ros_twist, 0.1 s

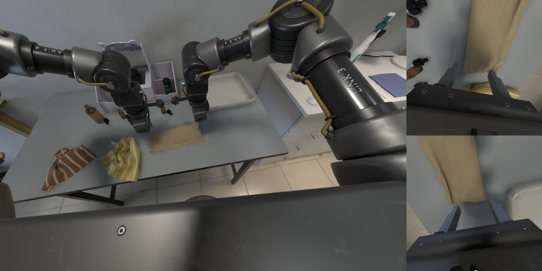R 508 -18 61, 1 0 -100, 99 15 1, 66. L 473 199 60, 0 0 -100, -99 -15 0, 66. Base. Head -5 58. Camera 120 -6 558, 53 -5 -85, -9 -100 0

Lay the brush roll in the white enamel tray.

right_twist: {linear: {x: -0.068, y: 0.047, z: -0.002}, angular: {x: 0.00, y: 0.00, z: 0.00}}
right_gripper: {position: 0.066}
left_twist: {linear: {x: -0.083, y: 0.045, z: 0.004}, angular: {x: -0.01, y: -0.01, z: 0.11}}
left_gripper: {position: 0.066}
cmd_vel: {linear: {x: 0.071, y: 0.000}, angular: {z: -0.08}}
head: {pan: 0.00, tilt: 0.00}
